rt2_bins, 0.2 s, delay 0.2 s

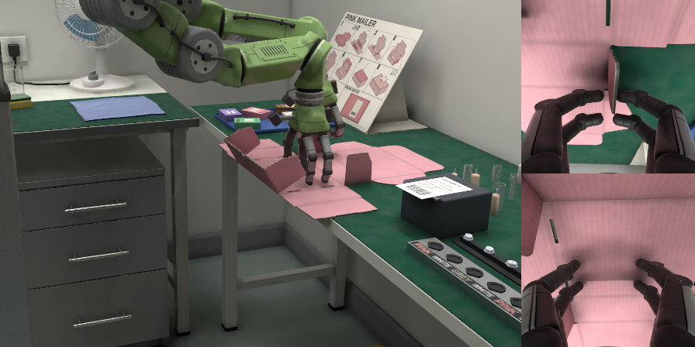R 534 -39 770, 1 0 -100, -2 100 0, 79, tips 19 -48 147, 18 48 146, -18 48 147, -18 -48 146. L 654 115 787, 21 0 -98, -2 100 0, 14, tips 19 17 131, 18 -13 131, -18 -14 130, -18 15 130. Base. Camera -136 -1403 1281, 36 87 -32, 93 -38 2

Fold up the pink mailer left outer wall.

0 128 128 128 128 128 128 86 128 128 128 128 128 128 128 128 128 128 128 128 128 128 128 128 128 128 253 128 126 128 128 130 128 128 130 128 128 125 128 128 128 128
